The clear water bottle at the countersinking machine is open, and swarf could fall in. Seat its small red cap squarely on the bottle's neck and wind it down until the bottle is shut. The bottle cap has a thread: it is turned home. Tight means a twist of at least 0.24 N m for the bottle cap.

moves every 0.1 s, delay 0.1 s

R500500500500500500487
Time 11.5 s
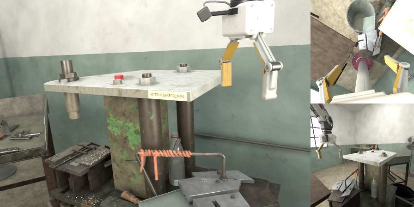C514 R545530381500600500476500597144

R500493505500502503500
R500483514499506507474
R501471524498509511500
R503464531498512514474
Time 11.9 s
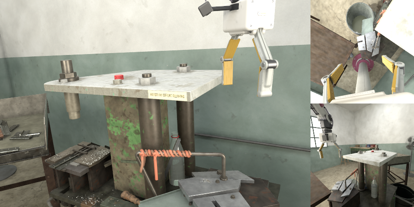C514 R545527383496600499480500598120

R504460535499514516500
R505460536499515517486
R505462537500515517500
R506465537501515517486
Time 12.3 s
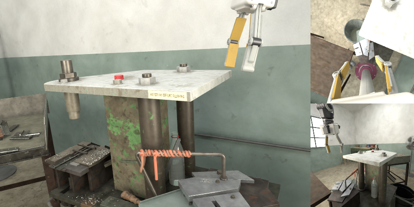C514 R546514395477597499495500600092

R507468538502516517500
R509472538503516516487
R510475538504516516500
R511477538504516515495
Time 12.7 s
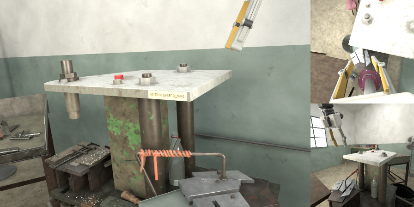C514 R548503408458591505514500599067

R512479537505516515500
R512481534505515514500
R509486525504511510500
R505492514
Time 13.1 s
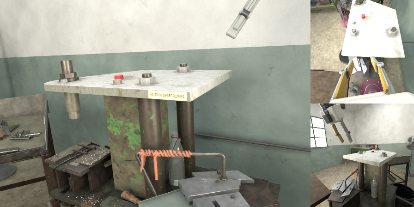C514 R551496420445582518531500595062

R502497506501503502500
hold
hold
hold
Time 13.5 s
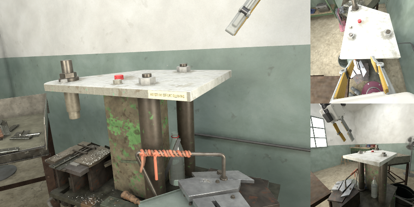C514 R552495422443580521535501594062

R487504507502500501500
R472507513503500503500
R456512521503500505500
R448513525503501507500
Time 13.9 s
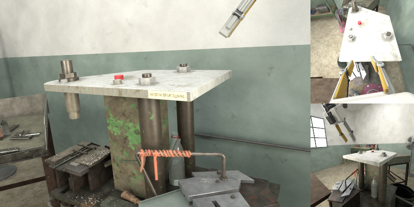C514 R547496425442578522535499594062

R444515528503501508500
R442515528504501508500
R442515529503501509500
R443515528503500509500
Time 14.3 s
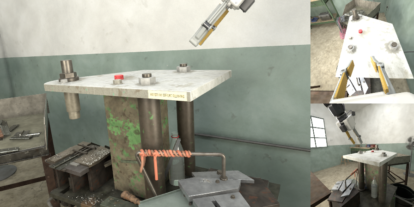C514 R528501433436573525536499593062

R450513526503500508500
R458511523503500506500
R464509520503501505500
R462510521503501506500
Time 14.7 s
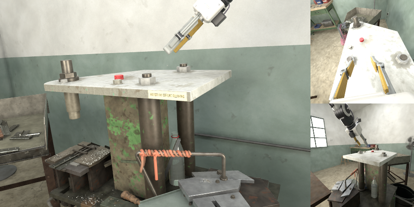C514 R509506441430566527536500593062

R456512525503501507500
R448514529504501508500
R444515530504501508500
R444515530504501508500
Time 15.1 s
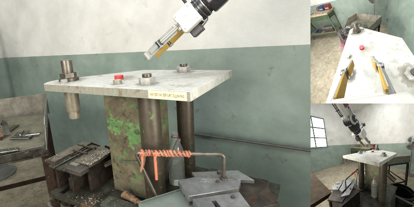C514 R495509448426561530537499593062

R445515530503501508500
R450514528503501507500
R457512524503501507500
R469508517
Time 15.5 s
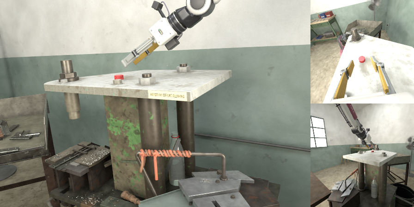C514 R477514458422554532538500592062

R483504510
R493501504
hold
hold
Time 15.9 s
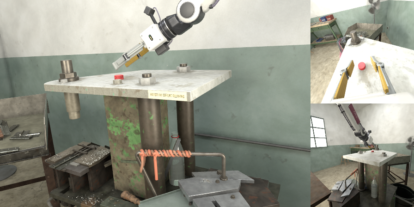C514 R471516461420550534539500592062

hold
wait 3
R496510499500499501490
R493520498500499501488
R491525497
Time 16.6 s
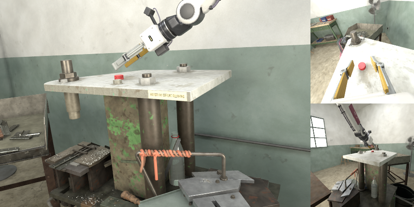C514 R470517461420550533538500592062

R493520497
R496512498500499500500
hold
hold
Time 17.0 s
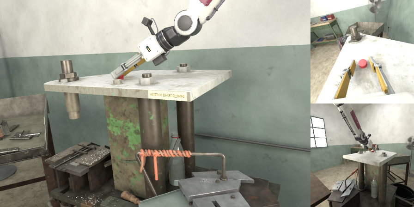C514 R468524460420550532537500593050

R500500500500500500460
R500500500500500500460
R500500500500500500460
R500500500500500500460
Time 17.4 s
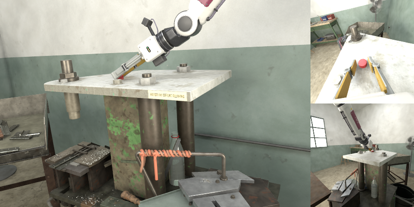C514 R468524460419550532537500593032

R500500500500500500490
R500500500500500500490
R500500500500500500490
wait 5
R500492500
R502483499
R512467495499501497500
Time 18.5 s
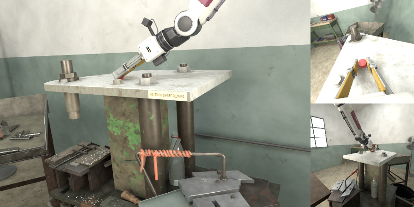C514 R468524460419550532537500593030

R524459491497501493500
R537459485495500489500
R547469481493500485500
R557482478492500482500
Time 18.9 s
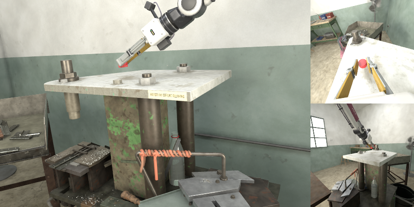C514 R474512458423555532538500593030

R562490475491501481500
R565498473491501481500
R567502472491501481500
R567505472492500482500
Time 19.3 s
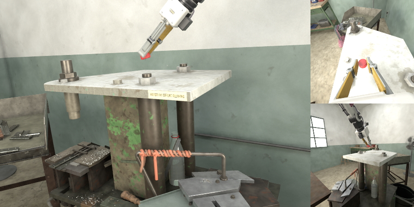C514 R494507450435571527538500592030

R568505472492500483500
R567507472493501485500
R567508473494501486500
R567512474495501488500
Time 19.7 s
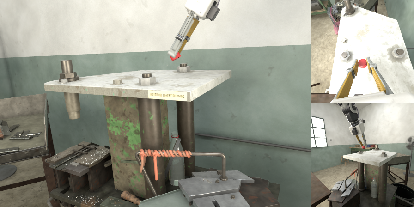C514 R517508442450584521538500592030

R566515475495501490500
R563522478496502492500
R558529481497502494500
R549539486498502495500
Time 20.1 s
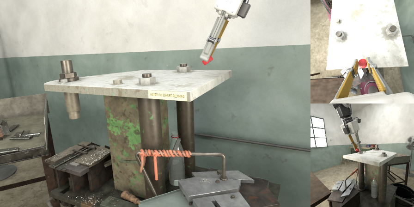C514 R539512434460590517540500592030

R540547491498503497500
R527556498499503498500
R515563504500503500500
R502567510502503503500
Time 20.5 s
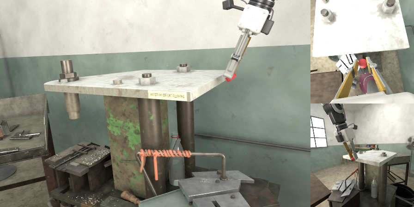C514 R554527431464592516542500591030

R493566515503503506500
R486563518505502509500
R482559521506502511500
R481554521508502513500
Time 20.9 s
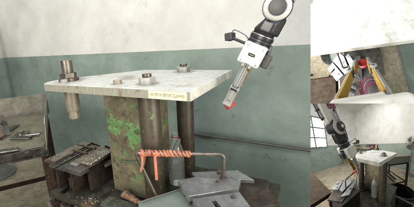C514 R553549435460590520545500589030

R480548521509502514500
R478541522510502516500
R473533525511502518500
R468523528512502520500
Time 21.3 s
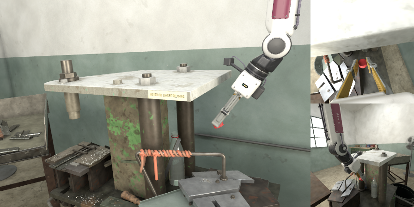C514 R546567442448581528547500588030

R464512530513502521500
R462501530513501521500
R464493528512501520500
R470490522509501516500
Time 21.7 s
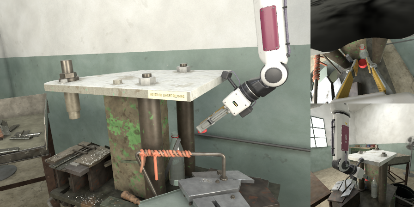C514 R533572452430560540549500587030

R481492513506500510500
R491495506503500505500
hold
hold
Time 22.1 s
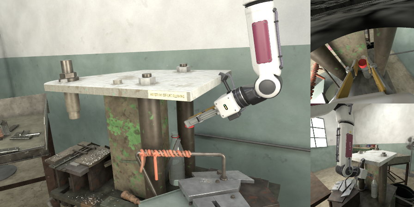C514 R527570456424549543549500587030

hold
R495503504502495504500
R490506509504491507500
R485509513505487511500
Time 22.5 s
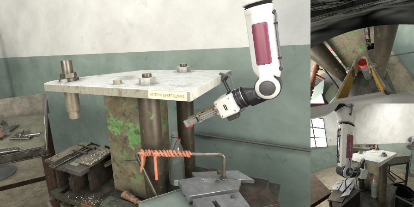C514 R526570457422547542547500588030

R483510515505486512500
R483511516505487511500
R484510515504489509500
R488507511502492505500
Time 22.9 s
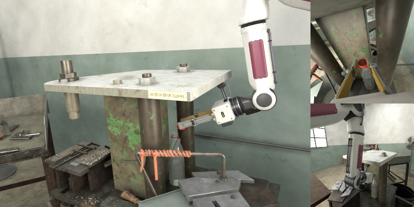C514 R520574462411534532534500594030

hold
hold
hold
hold
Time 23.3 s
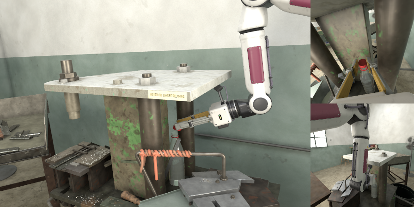C514 R517575464409531527529500596030

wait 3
R500505499500500501500
R499509499
R497511499
R495508500
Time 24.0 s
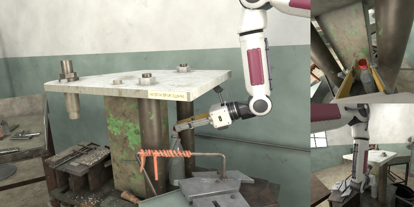C514 R517577464409530527529500596030

R492504502
R491501503500500499500
R492501503498500494500
R494501502497500489500
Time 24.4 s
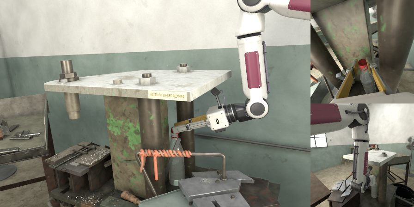C514 R515578464409530527529500596030

R497502502495500485500
R499503500494500484500
R500503500496500488500
R501504499
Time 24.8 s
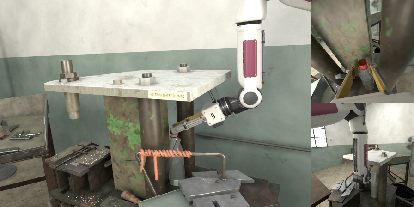C514 R514579465416547525529500596030

R502507500499500496500
R502508499
R502507499
hold
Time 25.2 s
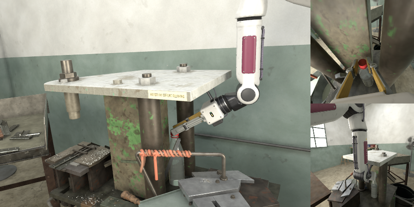C514 R514580465417550525529500596030

hold
R501507498499508498500
R500507498499515498500
R500507497499521498500
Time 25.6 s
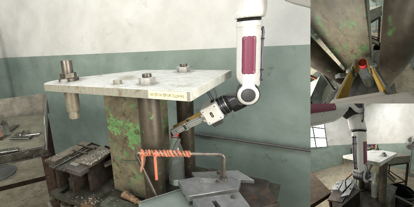C514 R514580465418549528532500595030

R500508497499523498500
R500508497499523498500
R500508497499523498500
R501508498499523499500
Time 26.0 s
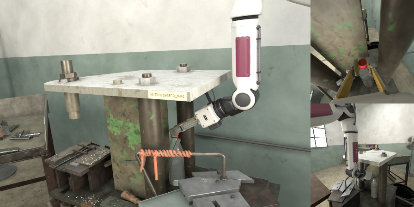C514 R513580464427550548555500584030

R501508498499524499500
R501508498499524499500
R500507498499523498500
R500504498499516499500
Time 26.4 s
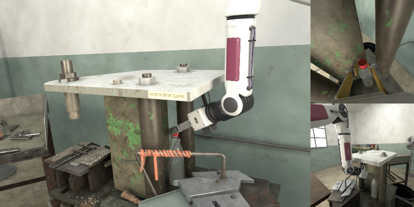C514 R513580464442549565575500566030

R500502499500509500512
R500501500
hold
hold
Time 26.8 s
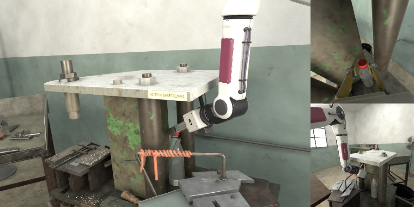C514 R513580463450549571582500558034

hold
hold
R500499500500499500500
R501499501501492501500
R501499502502484501500
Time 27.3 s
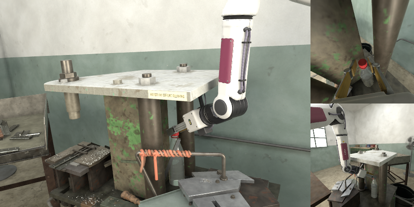C514 R513580463450549571582500558042

R502501502502478502500
R501501501502476502500
R501501501502475502500
R501500501502475502500
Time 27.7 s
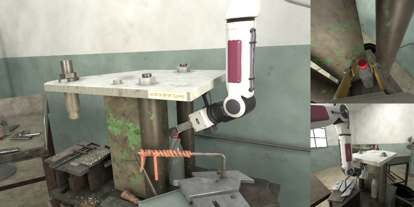C514 R513580464433547558566500575042

R501500501501475503500
R501501501501475503500
R501501502501475503500
R501501502501476503500
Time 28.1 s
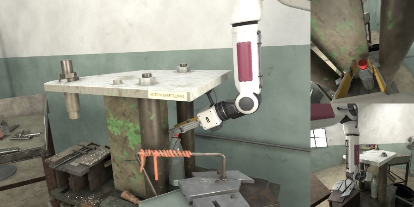C514 R513580464420544541545500589042

R501500501500482502500
R501500501500490501500
hold
hold
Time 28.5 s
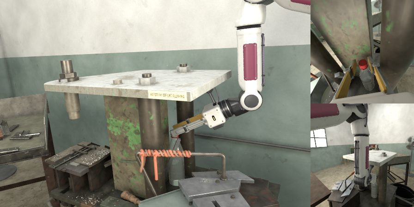C514 R514580465412542522524500597042

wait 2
R500500500500500500460
R500500500500500500460
R500500500500500500460
hold
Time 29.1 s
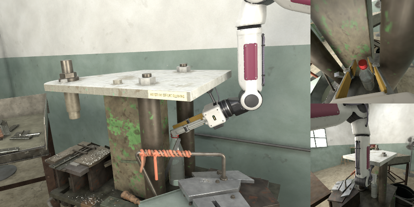C514 R514581465412542522524500597042

hold
R500500500500500500467
hold
hold
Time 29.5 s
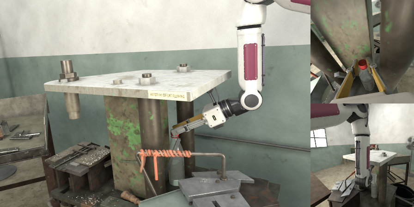C514 R514581465412542522524500597029

R500502499
R501505499499499499500
R501507499499503498500
R501507498499510498500
